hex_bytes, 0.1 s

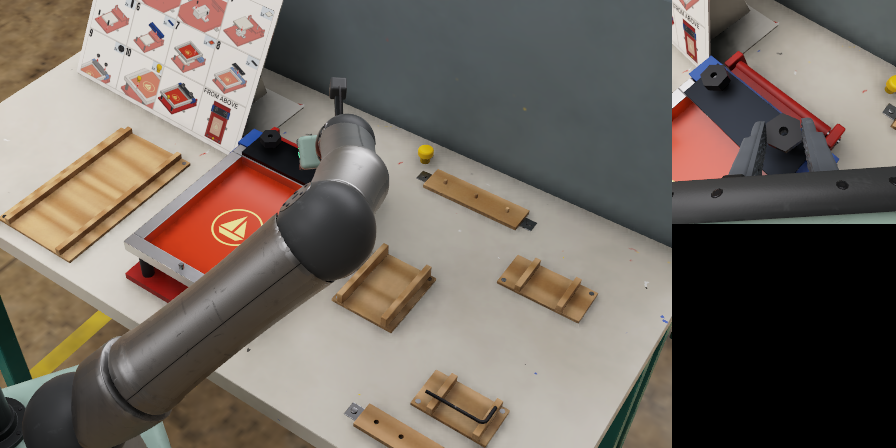R -8 995 1138, -11 71 69, 99 0 16, 33. Base. Camera 1121, 0 71 70, 100 0 0

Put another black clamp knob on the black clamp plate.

7E8805818800800800C93800800800
